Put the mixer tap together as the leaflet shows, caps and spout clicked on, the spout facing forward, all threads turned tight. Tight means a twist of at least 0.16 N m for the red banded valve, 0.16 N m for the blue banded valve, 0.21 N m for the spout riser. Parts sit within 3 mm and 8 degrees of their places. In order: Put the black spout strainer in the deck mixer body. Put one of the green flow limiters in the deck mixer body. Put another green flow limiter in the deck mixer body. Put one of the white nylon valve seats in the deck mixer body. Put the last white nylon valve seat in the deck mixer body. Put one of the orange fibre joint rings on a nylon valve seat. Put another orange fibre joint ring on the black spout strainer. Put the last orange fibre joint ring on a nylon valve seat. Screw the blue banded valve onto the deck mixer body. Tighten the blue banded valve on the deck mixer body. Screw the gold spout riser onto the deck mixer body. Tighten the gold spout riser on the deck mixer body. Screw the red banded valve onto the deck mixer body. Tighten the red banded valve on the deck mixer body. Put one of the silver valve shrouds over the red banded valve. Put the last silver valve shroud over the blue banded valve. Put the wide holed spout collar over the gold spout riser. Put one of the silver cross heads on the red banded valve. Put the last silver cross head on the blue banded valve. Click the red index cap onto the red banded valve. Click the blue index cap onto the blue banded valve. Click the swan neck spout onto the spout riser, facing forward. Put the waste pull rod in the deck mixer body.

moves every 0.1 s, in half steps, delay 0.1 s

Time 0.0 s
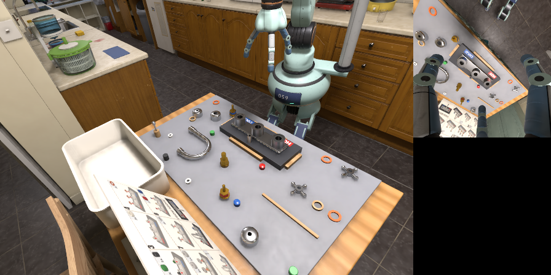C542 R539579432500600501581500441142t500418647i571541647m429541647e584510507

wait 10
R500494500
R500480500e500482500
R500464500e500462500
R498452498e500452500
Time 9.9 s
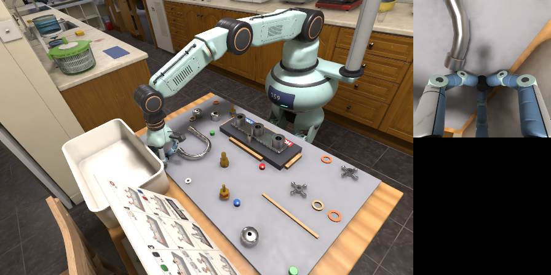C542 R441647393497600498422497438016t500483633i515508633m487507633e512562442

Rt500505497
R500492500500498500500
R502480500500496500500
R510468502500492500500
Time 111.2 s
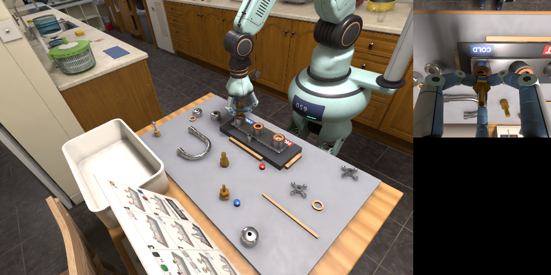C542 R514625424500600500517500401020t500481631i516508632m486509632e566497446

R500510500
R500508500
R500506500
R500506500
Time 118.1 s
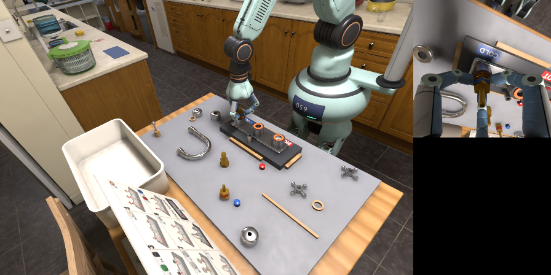C542 R514629424501600500568499427032t500475632i520512633m480512633e564498445

R500500500500436502500
R500500500500478500500
hold
hold
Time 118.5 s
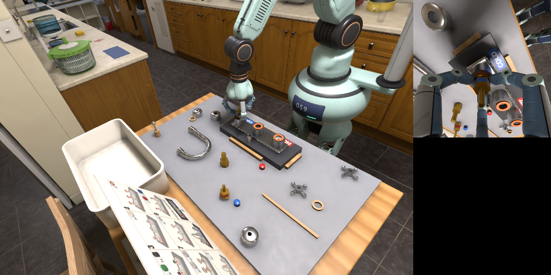C542 R514629424500600500591500459032t500475632i520512633m480512633e564498445

Rt500506500i496497500m504497500
hold
Ri495497500m505498500
Rt500503501i495497500m502499500
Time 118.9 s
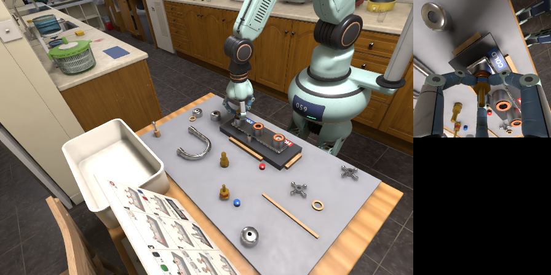C542 R514629424500600500591500459023t500481632i517510633m483510633e564498445

Rt500499500i499500499
Rt500504496i492495494m509495494
Rt500510493i485491488m516491488
hold
R500498500500508500500
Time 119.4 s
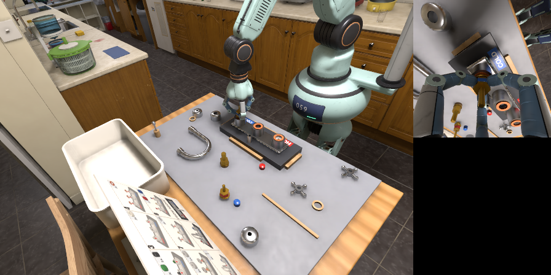C542 R514629424500600500591500459020t500481631i515508632m484509632e564498445

R500498500500548500500i486493490m514492490
R500498500500590500500
R500498500500610500500t500510494i484493489m514490489
R500498502500614500500t500511493i483492487m516489487
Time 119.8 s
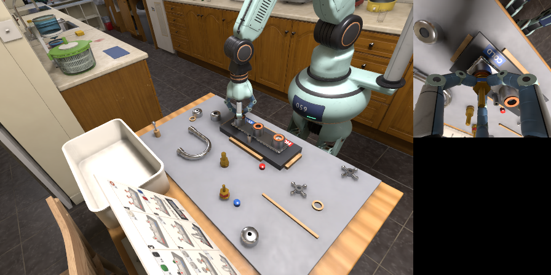C542 R514629424500600500554500416020t500482632i516508632m485509632e564498445

R500498502500614498500t500513491i481491485m517488485
R500498500500614498500i480490484m518487484
R500498502500614500500
R502498502500616500500
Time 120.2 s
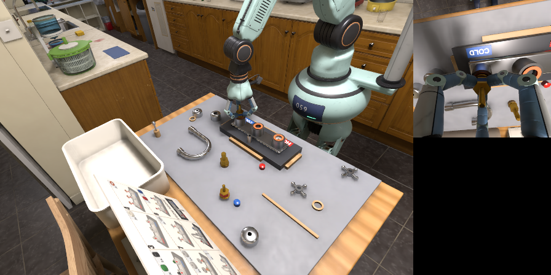C542 R514629424500600500480500402020t500482631i516508632m485509632e564498445

R502498502500614500500
R502498502500614500500
R502498502500614500500
R502498502500614500500
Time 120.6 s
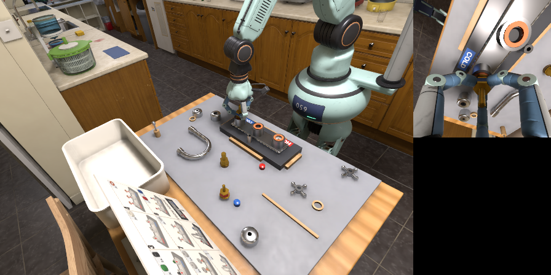C542 R514629424500600500412500452020t500482631i516508632m485510632e564498445

R502498500498614500500
R502498500498616500500
R502498502500616498500
R502498500500614498500
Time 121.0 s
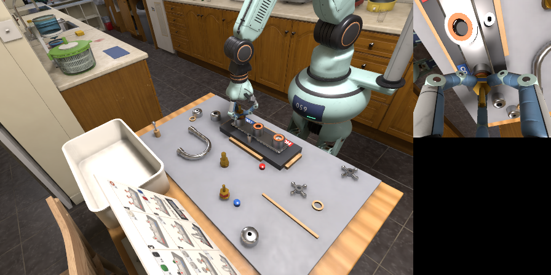C542 R514629424500600500407500537020t500482631i516508632m485509632e564499445

R502498500500614500500i479491484m517486484
R502498500500614500500
R502498500500614500500
R502498500500616500500
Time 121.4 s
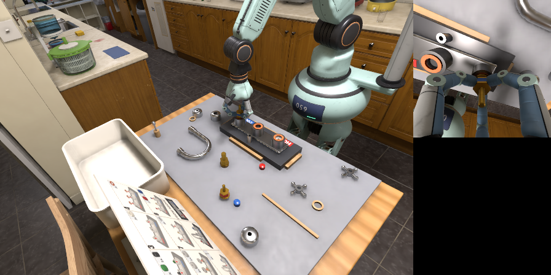C542 R514629424500600500479500598020t500482631i516508632m485509632e564499445

R502498500500614500500
R502498500500614500500
R502498500500616500500
R502498500500606500500
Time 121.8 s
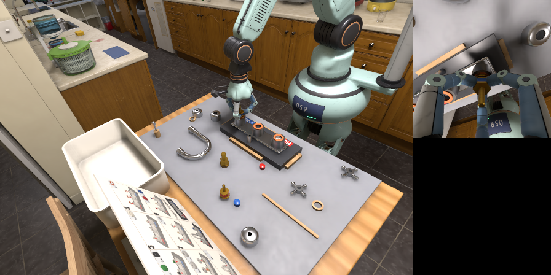C542 R514629424500600500552500585020t500482632i516508632m485509632e564499445

R500498500500566500500
hold
R500498500500504500500t500512492i481493486m515487486
Rt500509494i484495490m511488490
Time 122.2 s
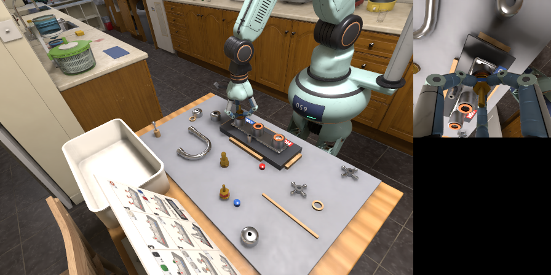C542 R514629424500600500582500558020t500482632i516508632m485509632e564499445

hold
hold
hold
hold
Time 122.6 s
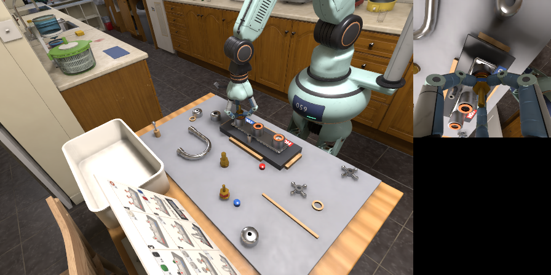C542 R514629424500600500582500558020t500481632i515508632m484508632e564499445

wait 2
R500498498500498500500t500505497i492498495m506494495
R500498498500496500500t500499500i499500500m501500500
R500498500500494500500t500498500i502501500m498501500
R500498500500494500500t500496500i503502500m497502500
R500498500500494500500t500496500i503502500m497502500
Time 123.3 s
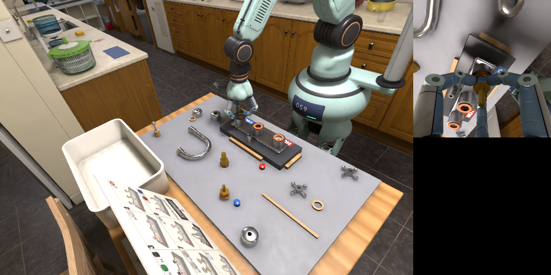C542 R514629424500600500580500560024t500479632i517509633m483510633e564498445

R500500500500484500500t500498500i502501500m498501500
R502500500500446500500t500499500i502501500m498501500
R502500500500408500500i502501500
R500500500500392500500m499501500
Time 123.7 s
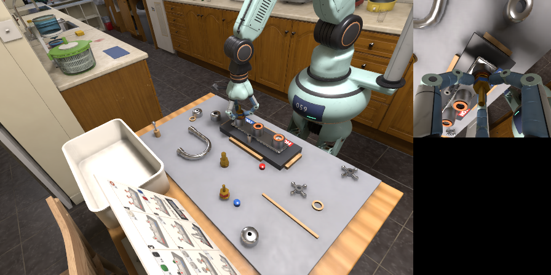C542 R514629424500600500558500581030t500477632i520511633m480511633e564498445

R500500500500388500500t500500501i501501500
R500500500500388500500
R500500500500388500500
R500500500500388500500
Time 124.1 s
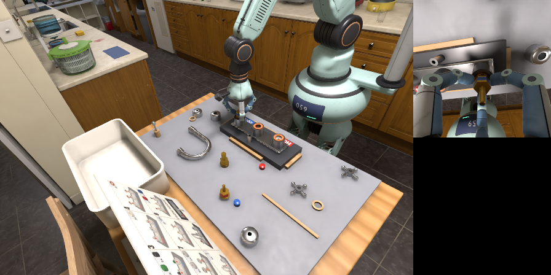C542 R514629424500600500467500595032t500476633i521512633m479512633e564498445

R500500500500386500500
R500500500500388500500
R500500500500388500500
R500500500498388500500
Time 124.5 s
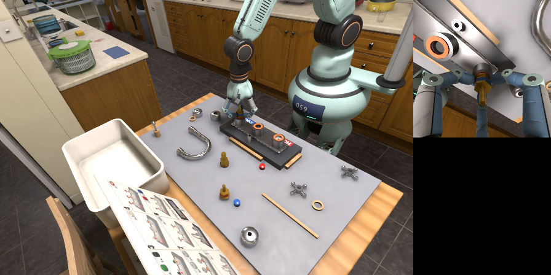C542 R514629424500600500411500546032t500476633i521512633m479512633e564498445

R500500500498388500500
R498500500500388500500
R500500500500388500500
R500500500500388500500
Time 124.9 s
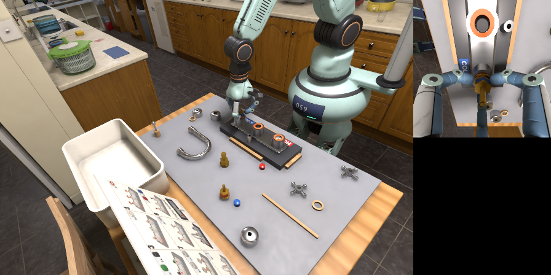C542 R514629424501600500407500463032t500476633i521512633m479512633e564498445

R500500500500388502500
R500500500500388502500
R500500500500388500500
R500500500500388500500
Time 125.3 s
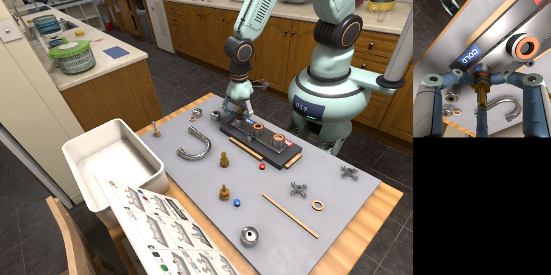C542 R514629424500600500467500405032t500476633i521512633m479512633e564498445

R500500500500388500500
R500500500500388500500
R500500500500388500500
R500500500500388502500
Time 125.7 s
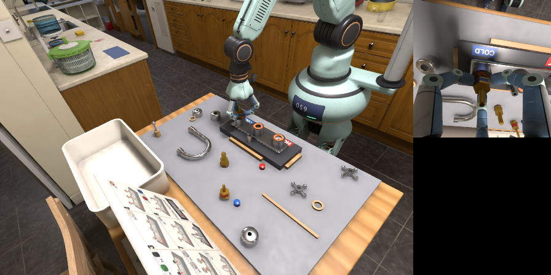C542 R514629424501600500550499414032t500476633i521512633m479512633e564498445

R500500500500396502500
R500500500500436500500
R500500500500478500500
hold
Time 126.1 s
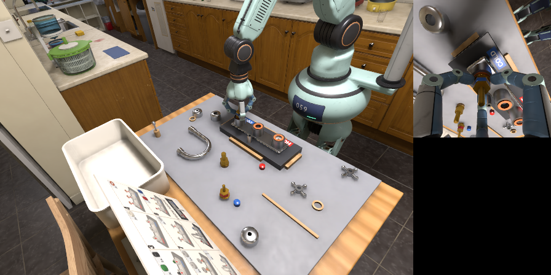C542 R514629424500600500591500458032t500476633i521512633m479512633e564498445

hold
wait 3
R500502500
hold
hold
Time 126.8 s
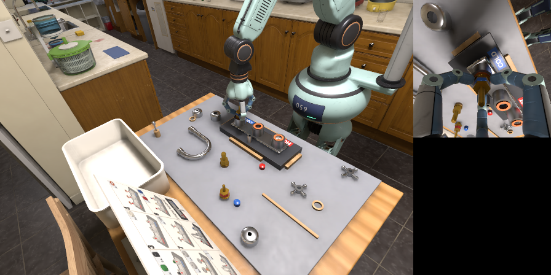C542 R514629424500600500591500458032t500476633i521512633m479512633e564498445

hold
Rt500505500i495498500m505497500
hold
Rt500505500i496498500
Rt500499500i496497500m505497500
